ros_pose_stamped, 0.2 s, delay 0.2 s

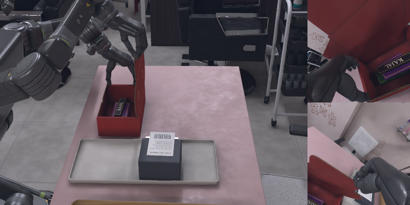R 546 -54 287, 8 0 -100, 100 1 8, 0, tips 14 42 123, 22 51 126, 4 49 123, -12 51 122, -27 53 109. L 471 106 89, 0 -1 -100, -100 -6 0, 79, tips 14 0 124, 21 -94 125, 4 -93 125, -12 -94 122, -28 -95 107. Base. Camera 709 -1306 908, -7 84 -54, 100 7 -3
right_pose: {position: {x: 0.5463, y: -0.0538, z: 0.2874}, orientation: {x: 0.703, y: 0.710, z: 0.029, w: 0.026}}
right_gripper: {position: 0.0000}
right_thumb: {thumb_x: 0.0144, thumb_y: 0.0417, thumb_z: 0.1234}
right_index: {index_x: 0.0215, index_y: 0.0513, index_z: 0.1257}
right_middle: {middle_x: 0.0040, middle_y: 0.0491, middle_z: 0.1227}
right_ring: {ring_x: -0.0122, ring_y: 0.0511, ring_z: 0.1219}
right_little: {little_x: -0.0271, little_y: 0.0526, little_z: 0.1090}
left_pose: {position: {x: 0.4706, y: 0.1063, z: 0.0887}, orientation: {x: 0.729, y: -0.684, z: 0.003, w: 0.004}}
left_gripper: {position: 0.0786}
left_thumb: {thumb_x: 0.0144, thumb_y: 0.0002, thumb_z: 0.1245}
left_index: {index_x: 0.0207, index_y: -0.0936, index_z: 0.1250}
left_middle: {middle_x: 0.0041, middle_y: -0.0932, middle_z: 0.1253}
left_ring: {ring_x: -0.0124, ring_y: -0.0938, ring_z: 0.1216}
left_little: {little_x: -0.0276, little_y: -0.0950, little_z: 0.1068}
base: {forward: 0.0000, left: 0.0000, turn_left: 0.000}

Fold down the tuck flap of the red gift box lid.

right_pose: {position: {x: 0.5266, y: -0.0544, z: 0.2728}, orientation: {x: 0.703, y: 0.710, z: 0.025, w: 0.024}}
right_gripper: {position: 0.0003}
right_thumb: {thumb_x: 0.0164, thumb_y: 0.0517, thumb_z: 0.1214}
right_index: {index_x: 0.0204, index_y: 0.0450, index_z: 0.1235}
right_middle: {middle_x: 0.0040, middle_y: 0.0501, middle_z: 0.1236}
right_ring: {ring_x: -0.0122, ring_y: 0.0510, ring_z: 0.1219}
left_pose: {position: {x: 0.4687, y: 0.1072, z: 0.0765}, orientation: {x: 0.728, y: -0.685, z: -0.002, w: 0.003}}
left_gripper: {position: 0.0775}
left_thumb: {thumb_x: 0.0153, thumb_y: -0.0003, thumb_z: 0.1247}
left_index: {index_x: 0.0209, index_y: -0.0935, index_z: 0.1248}
left_middle: {middle_x: 0.0041, middle_y: -0.0938, middle_z: 0.1253}
left_ring: {ring_x: -0.0125, ring_y: -0.0944, ring_z: 0.1216}
left_little: {little_x: -0.0274, little_y: -0.0954, little_z: 0.1075}
base: {forward: -0.0001, left: 0.0000, turn_left: 0.000}
